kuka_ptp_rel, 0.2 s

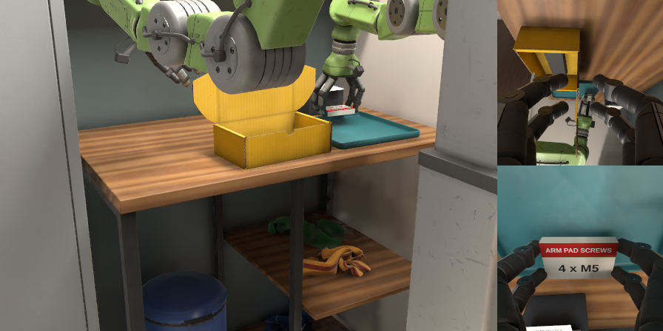R joints 11 50 25 18 33 -102 -67, 720 -316 851, 16 -1 -99, 5 100 0, 79, tips 19 -49 147, 18 46 146, -18 45 147, -18 -49 146. L joints 10 31 51 29 99 -143 -114, 643 132 989, 4 -64 -76, 100 7 -1, 26, tips 19 21 146, 18 -21 146, -18 -21 146, -18 21 146. Torso joints 648. Base. Camera -495 560 1183, 85 -43 -32, -45 -89 -1

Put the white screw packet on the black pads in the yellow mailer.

R: PTP_REL {A1 0.01, A2 -7.05, A3 10.31, A4 2.58, A5 5.07, A6 -10.39, A7 5.58}
R: GRIP(64.0)
L: PTP_REL {A1 -0.02, A2 0.06, A3 -0.09, A4 0.00, A5 -0.06, A6 0.05, A7 -0.04}
L: GRIP(26.6)
